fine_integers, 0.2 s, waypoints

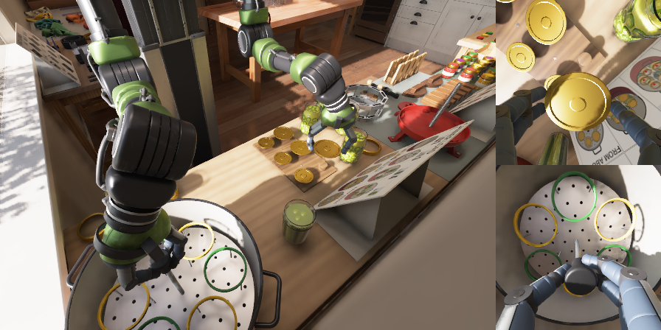R 582 -367 245, -1 0 -100, -24 97 0, 10, tips 0 -15 144, 12 13 146, -12 13 146. L 523 182 156, 0 0 -100, 82 58 0, 81, tips 0 49 146, 12 -49 147, -12 -49 147. Base. Camera 787 -332 641, -54 41 -73, 62 79 -2
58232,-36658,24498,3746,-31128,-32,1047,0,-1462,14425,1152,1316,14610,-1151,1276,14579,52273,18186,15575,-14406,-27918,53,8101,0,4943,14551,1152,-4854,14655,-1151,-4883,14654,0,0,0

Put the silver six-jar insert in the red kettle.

58241,-36710,19249,3904,-31152,50,0,0,1052,13119,1151,-967,13423,-1151,-718,13579,56383,8554,18280,-16684,-26582,6,7784,0,4758,14558,1152,-4720,14659,-1151,-4738,14659,-50,18,1
